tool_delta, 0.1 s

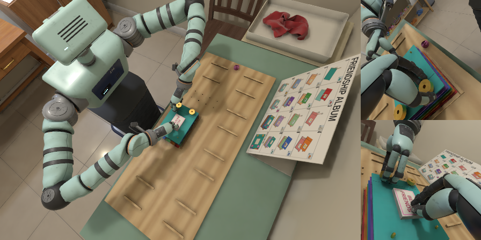R -119 685 240, 26 88 41, 89 -38 25, 0, tips 12 35 104, 19 42 105, 3 41 105. L -96 690 345, 1 100 1, 56 -1 83, 27, tips 14 -19 105, 18 -59 106, 3 -59 105. Base. Camera 1551, -12 93 36, 99 13 0

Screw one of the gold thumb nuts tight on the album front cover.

R499499502500500500500t500502499i499497499m500499500 L500500499501501448506t499502500i500496499m500497500
